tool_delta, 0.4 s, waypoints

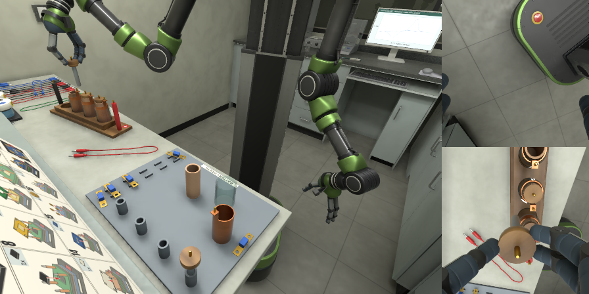R -512 215 820, 2 100 -1, 38 0 92, 29, tips 0 -23 145, 12 23 146, -12 24 146. L 422 663 614, -5 99 14, -41 -15 90, 126, tips 0 75 145, 12 -74 147, -12 -74 147. Base. Camera 1337, 3 56 83, 100 -6 0

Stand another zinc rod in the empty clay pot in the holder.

R551531511500501506486t500512496i500492498m500491498 L500500500 B500500500
